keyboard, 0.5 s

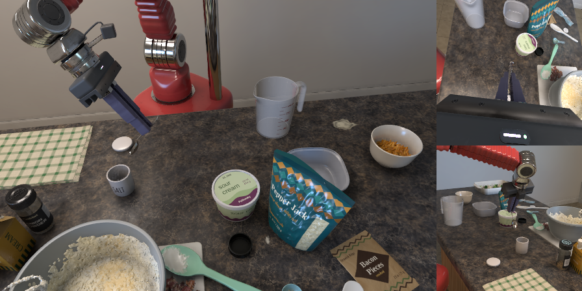R -187 449 529, 51 85 -10, -3 -10 -99, 7. Camera 1547, -3 70 71, 100 5 0

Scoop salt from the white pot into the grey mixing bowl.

> a43 f11 s36 i4 e10 l9 x7
